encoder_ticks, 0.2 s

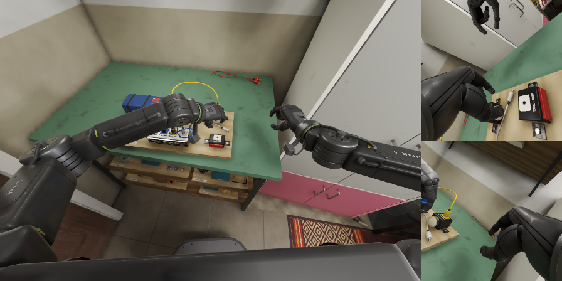R joints 62 83 -83 138 -5 -42 96, 484 -228 153, 55 23 -80, 81 8 58, 13, tips 12 21 104, 12 58 105, 5 37 63, -8 33 56, -18 33 50. L joints 64 30 -73 108 48 -50 5, 521 -45 105, 35 -11 -93, -34 91 -24, 16, tips 12 -19 104, 13 -60 105, 5 -37 62, -8 -34 55, -18 -33 50. Torso joints 671. Base. Head -3 53. Camera 127 -5 532, 60 -3 -80, -5 -100 0
2753,2990,1104,3623,1992,1566,3146,13,12,21,104,12,58,105,5,37,63,-8,33,56,-18,33,50,2771,2384,1216,3273,2595,1479,2110,16,12,-19,104,13,-60,105,5,-37,62,-8,-34,55,-18,-33,50,671,0,0,2048,2016,2653

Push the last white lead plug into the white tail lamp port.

2755,2886,1117,3586,2058,1474,3191,14,12,21,104,12,58,105,4,37,62,-8,33,56,-18,32,50,2760,2381,1255,3237,2667,1476,2167,17,12,-19,104,12,-60,106,5,-37,62,-8,-34,55,-17,-32,50,671,0,0,2048,2018,2653
